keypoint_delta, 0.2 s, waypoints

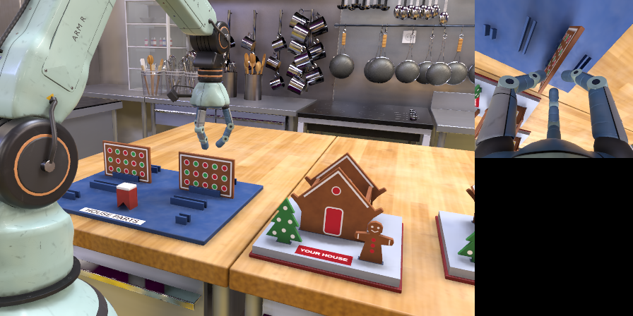R -64 233 947, 0 100 -1, 39 1 92, 29, tips 0 -23 146, 19 11 146, -20 11 146. Base. Camera 385, 1 28 96, 100 -3 0

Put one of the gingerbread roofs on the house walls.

R495510505501500506497500498t500500500i500500500m500500500 B500500500
